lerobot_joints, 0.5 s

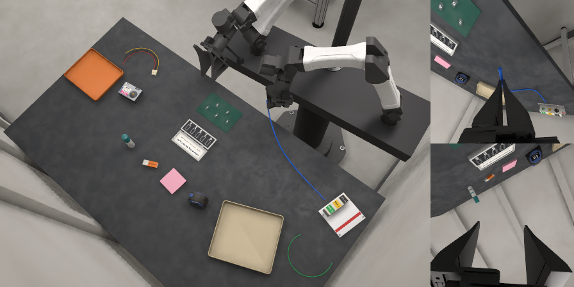R joints -21 -51 157 0 73 29, 345 -331 1016, 97 -4 -26, 18 83 53, 75. L joints 65 27 77 63 123 108, 307 -90 963, 57 6 -82, -61 70 -37, 3. Camera 879 232 2269, -24 -29 -93, -57 81 -10
{"right_j1.pos": -20.5, "right_j2.pos": -51.3, "right_j3.pos": 157.4, "right_j4.pos": -0.4, "right_j5.pos": 72.7, "right_j6.pos": 28.5, "right_grip.pos": 100, "left_j1.pos": 64.7, "left_j2.pos": 27.0, "left_j3.pos": 77.0, "left_j4.pos": 63.3, "left_j5.pos": 122.7, "left_j6.pos": 107.8, "left_grip.pos": 4}

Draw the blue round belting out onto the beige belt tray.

{"right_j1.pos": -20.6, "right_j2.pos": -51.3, "right_j3.pos": 157.4, "right_j4.pos": -0.4, "right_j5.pos": 72.7, "right_j6.pos": 28.5, "right_grip.pos": 100, "left_j1.pos": 63.7, "left_j2.pos": 7.4, "left_j3.pos": 87.2, "left_j4.pos": 65.6, "left_j5.pos": 126.2, "left_j6.pos": 102.7, "left_grip.pos": 0}
